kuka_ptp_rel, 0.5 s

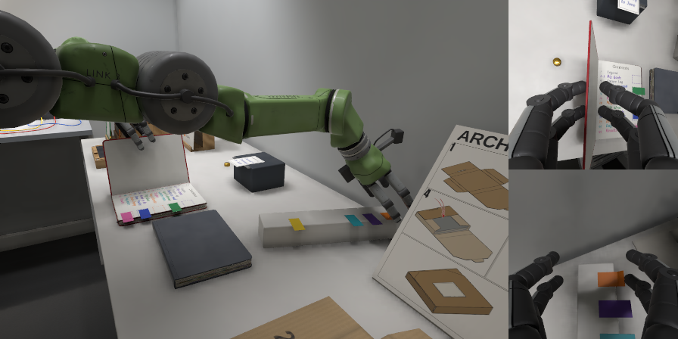R joints 11 40 28 19 -1 -59 139, 791 -390 82, 55 -33 -77, -59 -80 -8, 85, tips 18 -51 147, 18 50 147, -18 51 147, -18 -51 147. L joints 13 -34 85 60 63 -113 108, 528 183 137, 39 -37 -85, -27 -92 28, 15, tips 18 15 147, 18 -15 146, -18 -15 146, -18 15 146. Torso joints 680. Base. Camera 131 -619 379, 67 65 -35, 70 -71 2

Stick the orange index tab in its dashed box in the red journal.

R: PTP_REL {A1 0.88, A2 -2.54, A3 2.51, A4 1.23, A5 1.34, A6 -0.42, A7 -1.20}
R: GRIP(69.1)
R: SET_thumb({thumb_x 0.0, thumb_y 11.5, thumb_z 0.1})
R: SET_index({index_x 0.0, index_y -6.9, index_z 0.0})
R: SET_middle({middle_x 0.0, middle_y -8.9, middle_z 0.0})
R: SET_ring({ring_x 0.0, ring_y 7.7, ring_z 0.0})
L: PTP_REL {A1 -0.01, A2 0.28, A3 -0.22, A4 0.61, A5 0.45, A6 -0.84, A7 0.74}
L: GRIP(14.2)
SET_torso({t1 -3.0})
